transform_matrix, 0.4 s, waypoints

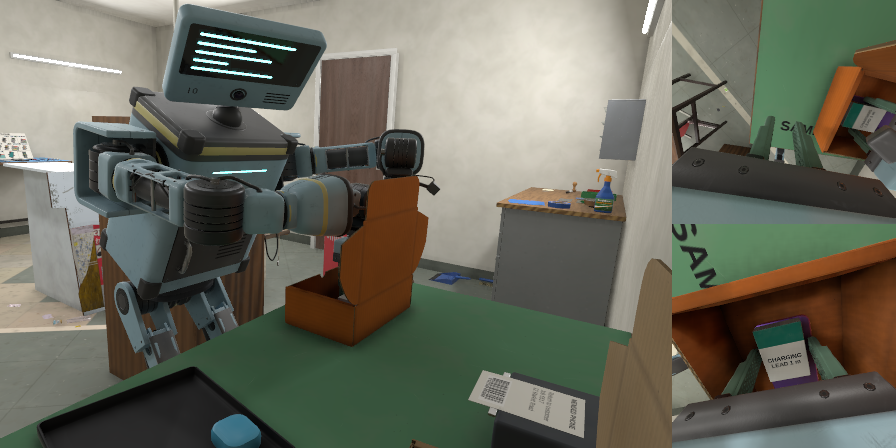R 504 26 26, -1 0 -100, 100 3 -1, 66. L 490 198 122, 0 0 -100, 2 -100 0, 26. Base. Camera 962 -710 358, -57 80 -20, 81 59 4
right matrix: -0.027 1.000 -0.007 0.504 1.000 0.027 0.003 0.026 0.003 -0.007 -1.000 0.026; gripper: 0.066
left matrix: 1.000 0.019 -0.002 0.490 0.019 -1.000 -0.003 0.198 -0.002 0.003 -1.000 0.122; gripper: 0.026
base: 0.000 0.000 0.000

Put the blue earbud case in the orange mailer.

right matrix: -0.027 1.000 -0.007 0.504 1.000 0.027 0.002 0.026 0.002 -0.007 -1.000 0.058
